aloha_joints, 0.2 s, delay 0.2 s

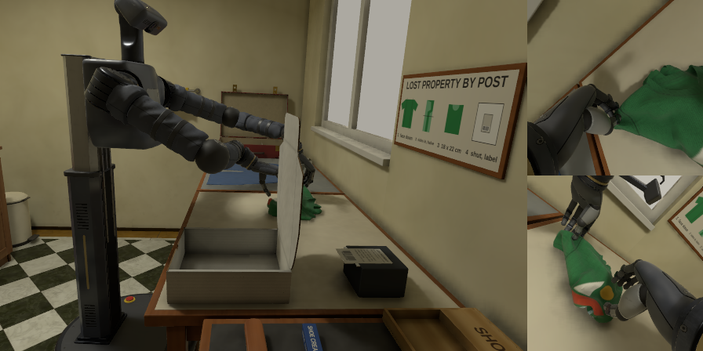R joints 61 11 -92 96 6 -84 91, 550 62 86, 31 1 -95, 95 3 31, 43, tips 15 19 124, 21 77 125, 4 77 125, -13 78 122, -28 79 109. L joints 69 33 -80 69 57 -64 45, 661 213 73, -22 -1 -98, -97 -7 22, 0, tips 16 -46 122, 22 -59 126, 4 -56 124, -12 -51 121, -28 -53 110. Torso joints 690. Base. Camera 495 -1186 442, 0 97 -23, 100 1 5
[1.210, 0.573, -1.396, 1.209, 0.994, -1.125, 0.788, 0.00, 0.016, -0.046, 0.122, 0.022, -0.059, 0.126, 0.004, -0.056, 0.124, -0.012, -0.051, 0.121, -0.028, -0.053, 0.110, 1.062, 0.185, -1.601, 1.674, 0.100, -1.459, 1.580, 0.45, 0.015, 0.019, 0.124, 0.021, 0.077, 0.125, 0.004, 0.077, 0.125, -0.013, 0.078, 0.122, -0.028, 0.079, 0.109, 0.690, 0.000, 0.000, 0.000]

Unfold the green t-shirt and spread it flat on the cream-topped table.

[1.216, 0.574, -1.405, 1.210, 0.999, -1.123, 0.790, 0.00, 0.018, -0.064, 0.112, 0.020, -0.042, 0.119, 0.005, -0.050, 0.122, -0.012, -0.051, 0.121, -0.028, -0.053, 0.110, 1.139, 0.216, -1.482, 1.528, 0.401, -1.387, 1.420, 0.39, 0.015, 0.022, 0.124, 0.021, 0.074, 0.125, 0.004, 0.075, 0.125, -0.013, 0.075, 0.122, -0.027, 0.077, 0.109, 0.689, 0.000, 0.000, 0.000]
